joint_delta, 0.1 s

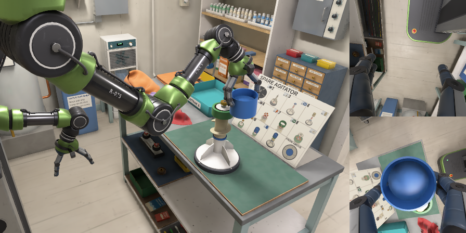R joints -15 40 87 -31 -88 -169, 707 -153 1210, 5 -29 -95, -97 20 -11, 86, tips 0 -51 145, 12 52 147, -12 52 147. L joints 0 -39 116 0 -111 0, 152 221 844, 10 0 -99, -99 0 -10, 126, tips 0 75 145, 12 -74 147, -12 -74 147. Torso joints 760. Base. Camera 33 -792 1645, 45 74 -50, 86 -50 3

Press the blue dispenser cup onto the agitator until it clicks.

R445559428476450528485t500540493i500465495m500466496 L500500500500500500500
